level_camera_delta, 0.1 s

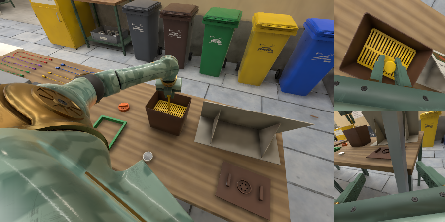R 381 647 -85, -8 15 99, 100 -2 8, 110. L 13 523 600, 3 95 32, 99 1 -13, 21. Base. Head 48 47. Camera 739, 0 73 69, 100 0 0

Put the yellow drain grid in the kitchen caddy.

R500500500 L500546499500500500479 B500500500
